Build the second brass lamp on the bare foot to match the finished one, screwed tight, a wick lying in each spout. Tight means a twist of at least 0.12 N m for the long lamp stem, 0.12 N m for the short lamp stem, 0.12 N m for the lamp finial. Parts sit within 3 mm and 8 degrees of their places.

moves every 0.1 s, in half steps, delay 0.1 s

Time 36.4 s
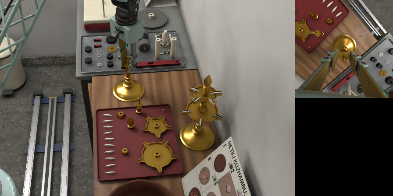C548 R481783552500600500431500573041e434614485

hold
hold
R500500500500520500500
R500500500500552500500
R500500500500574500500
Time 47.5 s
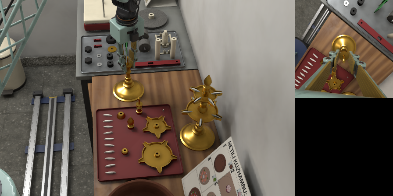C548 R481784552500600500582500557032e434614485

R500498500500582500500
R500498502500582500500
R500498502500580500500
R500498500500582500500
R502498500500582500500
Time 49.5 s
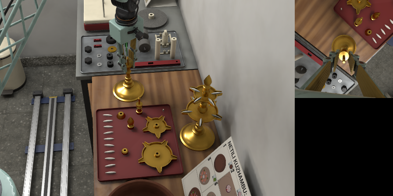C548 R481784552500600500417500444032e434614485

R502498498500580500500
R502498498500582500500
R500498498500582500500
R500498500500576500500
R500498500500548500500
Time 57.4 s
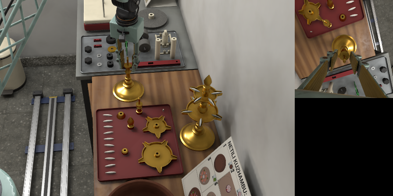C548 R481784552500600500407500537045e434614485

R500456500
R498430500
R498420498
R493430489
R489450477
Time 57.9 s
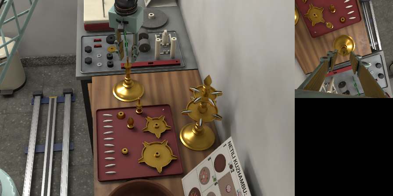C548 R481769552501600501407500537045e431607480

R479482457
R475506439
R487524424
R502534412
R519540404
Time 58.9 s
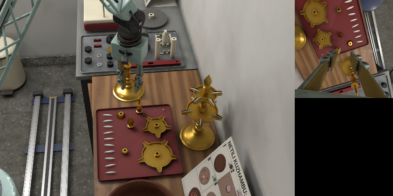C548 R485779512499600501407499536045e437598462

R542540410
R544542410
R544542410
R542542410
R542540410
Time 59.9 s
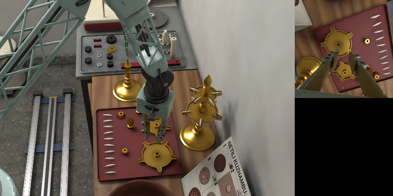C548 R508802465499600501407498537037e467608442

R516544466
R508536483
R503520494
hold
hold
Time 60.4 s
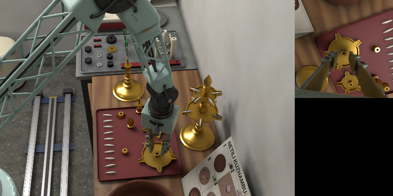C548 R511811458499600500407499537037e476616439

hold
R500522500
R500538500
R502536502
R500516500
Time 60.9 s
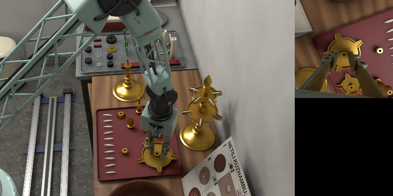C548 R512816458500600500407500537037e478619441

R500502500
hold
hold
R500500500500500500478
hold
hold
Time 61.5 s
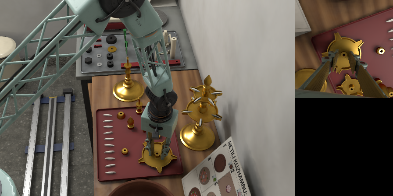C548 R512817458500600500407500537037e479621442

hold
hold
hold
hold
hold
R500480502
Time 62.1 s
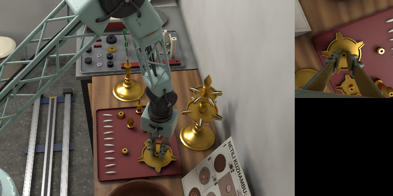C548 R512817458500600500407500536021e479621442

R497458506
R492432521
R488420539
R484414555
R479414564500498500500
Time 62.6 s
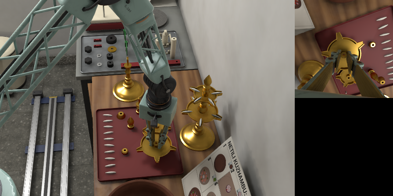C548 R510803464500600500407500537021e471611441

R478418568
R478418568502498502500
R478420568502498502500
R478422570
R476424572502498500500
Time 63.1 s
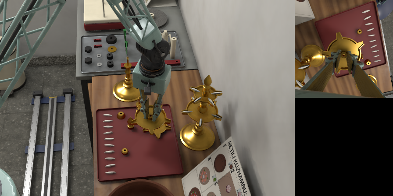C548 R504781482500600499406501535021e453598445

R477426576
R475432580502498502500
R474436584
R474444586502498500500
R472450589502498500500
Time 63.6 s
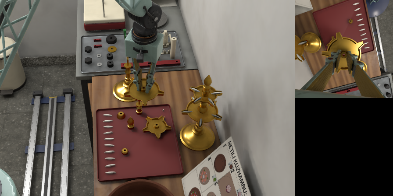C548 R498765501500600499406500534021e439591449

R469458593
R469468597502498500500
R468480601
R468492601504498500500
R468502601
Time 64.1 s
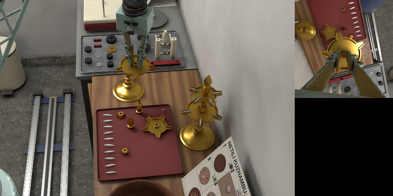C548 R490755526500600498406501533021e431593460

R469510599504498500500
R472518587504498500500
R478526570
R487530543
R494528521
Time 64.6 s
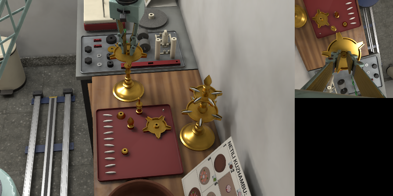C548 R482758550500600498405501531021e428602475

R499518506504498500500
R500504500
hold
hold
R500504500
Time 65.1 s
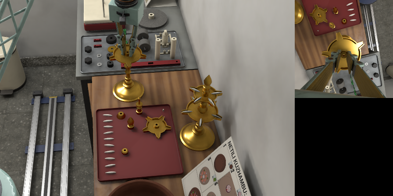C548 R481763552500600500405500531021e429604477

R500512498
R500522500
R500528500
R498532500
R498534498
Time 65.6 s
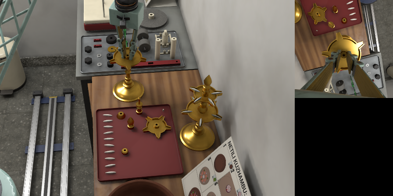C548 R481767552500600500405500531021e430606479

R500534498
R500532500
R500522500
R500512500
R500504500
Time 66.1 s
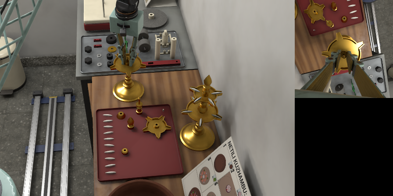C548 R481777552500600500405500531021e432610482

hold
hold
R500502500500500500514
hold
hold
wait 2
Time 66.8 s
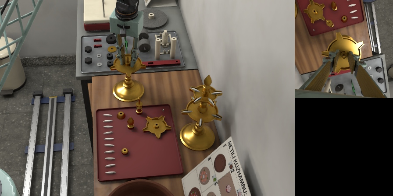C548 R481777552500600500405500531033e433611482

hold
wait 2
R500480500
R500458498
R499440494500498500500
R498440486500494500500
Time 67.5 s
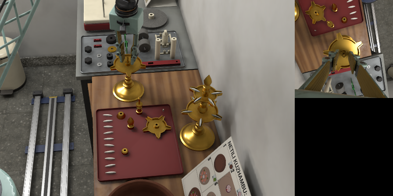C548 R481771552500600500405500530036e431609481

R492452463500484500500
R489470438500476500500
R485494418498472502500
R483510405498468502515
R481528401498464502500
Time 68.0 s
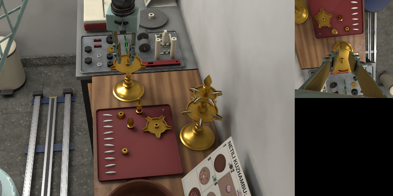C548 R478763537500600501401500512036e427598470

R481540405498464500500
R485560420496466500500
R487572436496466502500
R491588455496464502500
R495598469498464502500
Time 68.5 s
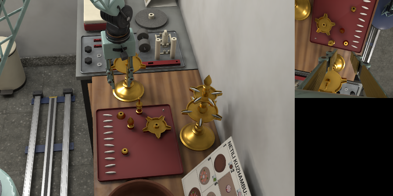C548 R474778516500600501402500479051e430595464

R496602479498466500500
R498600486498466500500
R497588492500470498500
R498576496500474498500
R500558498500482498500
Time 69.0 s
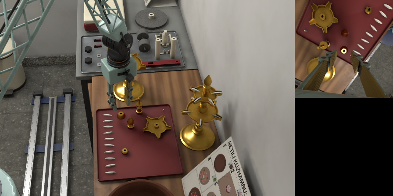C548 R473804512500600500413499450051e442610474

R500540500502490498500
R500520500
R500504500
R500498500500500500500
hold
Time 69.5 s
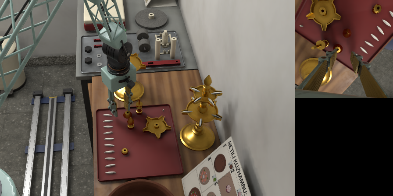C548 R473811512500600500417500444051e445617479

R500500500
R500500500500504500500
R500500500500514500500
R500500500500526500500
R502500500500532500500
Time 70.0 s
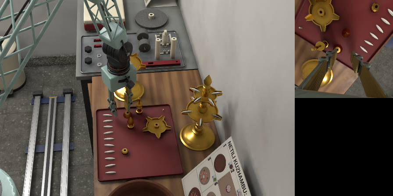C548 R473811512500600500414500450051e445617479

R502500500500534500500
R504500500500534500500
R504500500500534500500
R506500499500534500500
R508500499500532500500
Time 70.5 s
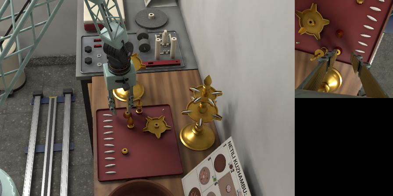C548 R474811512500600500402500480051e446617479

R512500501500532500500
R512500501500534500500
R514500500500534500500
R514500500500534500500
R514502502500532500500
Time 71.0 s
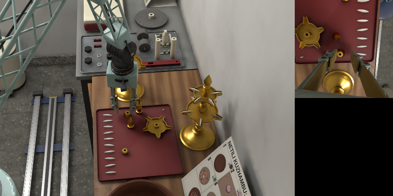C548 R477811512500600500401500511051e447617478

R512500501500532500500
R510500499500532498500
R508500499500530498500
R504500500500520500500
hold
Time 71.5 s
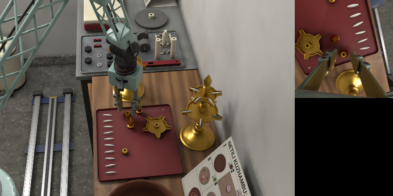C548 R480811512500600500407500537051e449618477

hold
hold
R500528500
R498552500
R500548502
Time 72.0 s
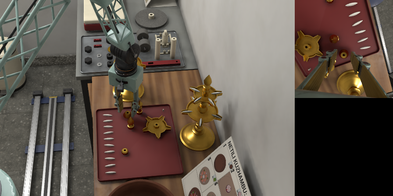C548 R480813512500600500408500540051e450619478

R500520500
hold
hold
hold
R500502500500500500484
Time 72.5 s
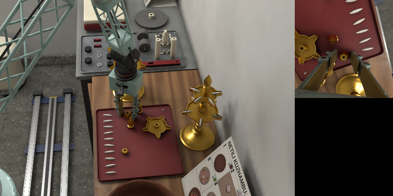C548 R480819512500600500408500540051e452624481

hold
hold
hold
hold
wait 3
R500480500
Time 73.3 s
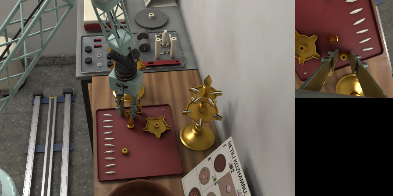C548 R480819512500600500408500540039e452624481

R500454500
R500424500500498500500
R500408502500496500500
R500396504498494502500
R499390508498494502500
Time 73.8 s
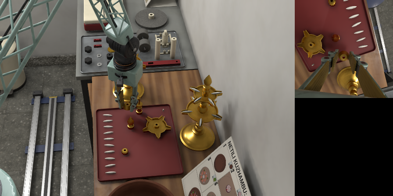C548 R480802512501600501408500538039e446613474

R500392516498494502500
R501392524498494502500
R502396534498494502500
R501402544500494502500
R501416563500494502500
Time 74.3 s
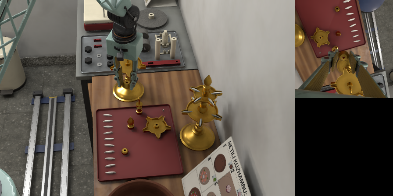C548 R480776517500600500406500534039e434597464

R503432581500494500500
R503452597500494500500
R502472603500494500500
R501492599
R501510583502496500500
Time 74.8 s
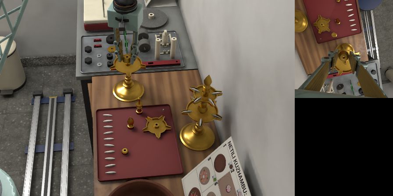C548 R480759541500600498404500528039e428597469

R502522553
R501528528506498499500
R501520510
R500508502
hold
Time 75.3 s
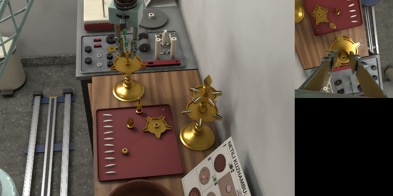C548 R481764551500600500404500527039e429604477

hold
R500506502
R500514502
R500522502
R500528500
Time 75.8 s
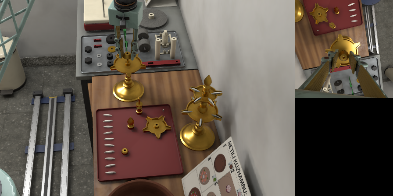C548 R480766551500600500404500527039e429604477

R500532500
R500532500
R500524500
R500514500
R500506500
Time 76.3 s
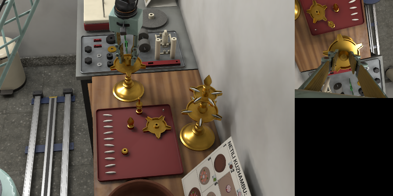C548 R480774551500600500404500527039e431608480

hold
hold
R500502500500500500513
hold
hold
hold
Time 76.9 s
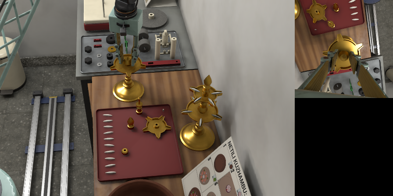C548 R480774551500600500404500527048e431608480

hold
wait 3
R500480500
R500462498
R497448488500494500500
R493454473498488500500
